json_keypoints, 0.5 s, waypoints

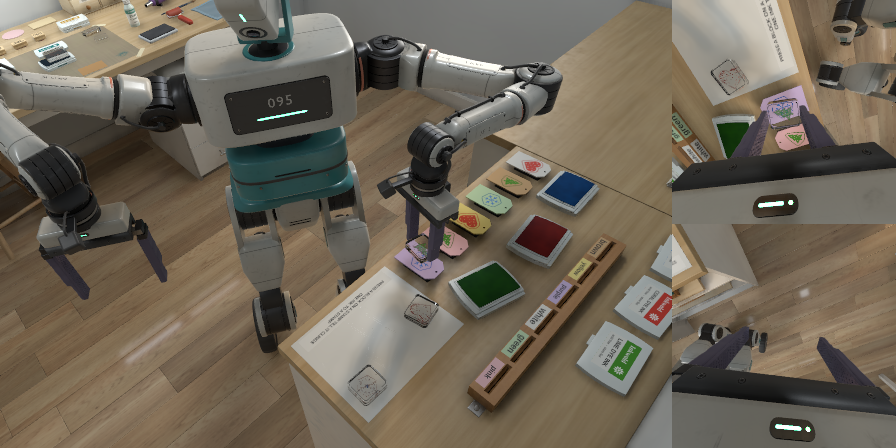R 374 -345 166, 0 0 -100, 0 -100 0, 128. L 363 228 69, -1 0 -100, -95 -32 0, 57. Base. Camera 972 -34 834, -68 10 -73, 22 97 -8
{"right": {"points": [373.8, -345.3, 286.4, 373.9, -271.5, 166.3, 373.8, -419.5, 166.5]}, "left": {"points": [363.8, 227.6, 189.1, 326.6, 216.0, 69.2, 399.6, 240.4, 68.9]}, "base": [0.0, 0.0, 0.000]}

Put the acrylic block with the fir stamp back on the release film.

{"right": {"points": [373.9, -345.1, 286.4, 374.0, -271.2, 166.4, 373.9, -419.2, 166.4]}, "left": {"points": [418.5, 134.1, 169.1, 392.2, 113.4, 49.1, 445.0, 153.8, 49.0]}, "base": [0.3, 0.0, 0.000]}
